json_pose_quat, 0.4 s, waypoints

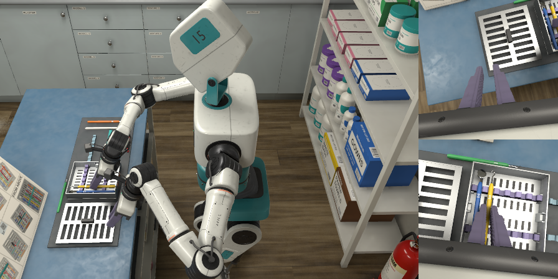R 525 85 41, 47 1 -88, 3 -100 0, 9. L 404 321 149, 47 -3 -88, -6 -100 0, 20. Base. Camera 114 1128 1299, -1 -72 -70, -100 0 2
{"right": {"position": [0.525, 0.085, 0.041], "rotation": [0.002, -0.970, -0.014, -0.242], "gripper": 0.009}, "left": {"position": [0.404, 0.321, 0.149], "rotation": [0.007, 0.970, -0.027, 0.242], "gripper": 0.020}, "base": [0.000, 0.000, 0.000]}

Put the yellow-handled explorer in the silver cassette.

{"right": {"position": [0.525, 0.085, 0.038], "rotation": [0.003, -0.970, -0.014, -0.242], "gripper": 0.024}}
